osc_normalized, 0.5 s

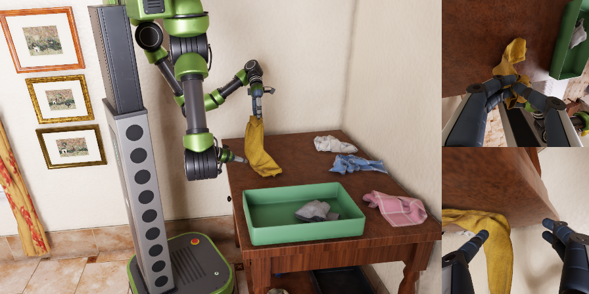R 318 -63 824, 69 46 -56, -55 84 0, 89, tips 0 -54 145, 12 52 147, -12 53 146. L 456 -55 998, -16 -35 -92, -40 -83 38, 0, tips 0 5 140, 12 -7 144, -12 -7 144. Base. Camera -327 -1252 1542, 39 81 -43, 89 -46 -5

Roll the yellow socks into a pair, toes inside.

[0.000, 0.000, 0.000, 0.000, 0.000, 0.000, -0.41, 0.000, 0.000, 0.000, 0.000, 0.000, 0.000, 0.000, 0.000, 0.000, 0.111, 0.266, -0.287, 0.137, -0.075, 0.001, 1.00, 0.000, 0.000, 0.000, 0.000, 0.000, 0.000, 0.000, 0.000, 0.000, 0.000, 0.000, 0.000]
